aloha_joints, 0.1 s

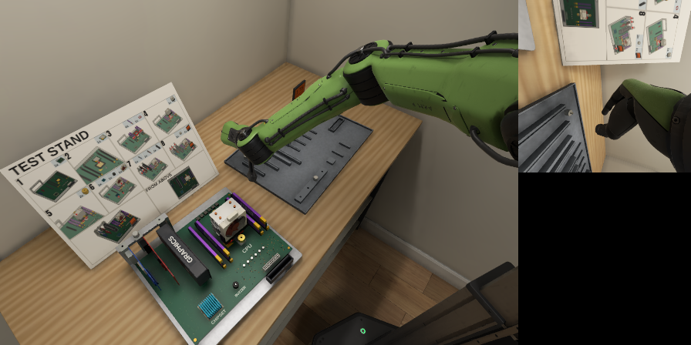R joints -33 61 75 -61 57, 171 -725 97, -57 -51 -65, 67 -74 -1, 12, tips 15 28 124, 15 65 126, 6 43 74, -10 40 66. Torso joints 852. Base. Camera 390 -117 730, -25 -57 -78, -91 41 0
[-0.574, 1.070, 1.317, -1.072, 0.991, 0.12, 0.015, 0.028, 0.124, 0.015, 0.065, 0.126, 0.006, 0.043, 0.074, -0.010, 0.040, 0.066, 0.852, 0.000, 0.000, 0.000]

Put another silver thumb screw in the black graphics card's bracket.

[-0.591, 1.082, 1.336, -1.084, 1.009, 0.12, 0.015, 0.028, 0.125, 0.015, 0.066, 0.126, 0.006, 0.044, 0.075, -0.010, 0.040, 0.066, 0.824, 0.000, 0.000, 0.000]
